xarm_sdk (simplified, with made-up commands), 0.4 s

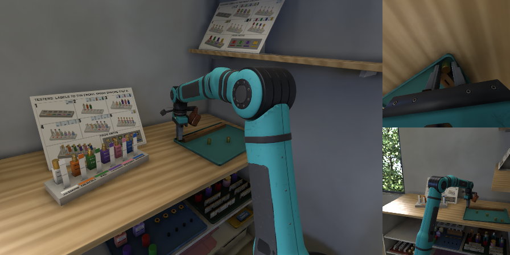R 823 42 35, 0 0 -100, 100 4 0, 27. Camera -93 339 488, 86 -34 -38, -35 -94 5
arm.set_servo_cartesian([822.8, 42.2, 34.9, 179.9, 0.1, 92.2])
arm.set_gripper_position(208)

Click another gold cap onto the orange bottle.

arm.set_servo_cartesian([822.6, 42.3, 30.0, 179.7, 0.1, 92.0])
arm.set_gripper_position(0)
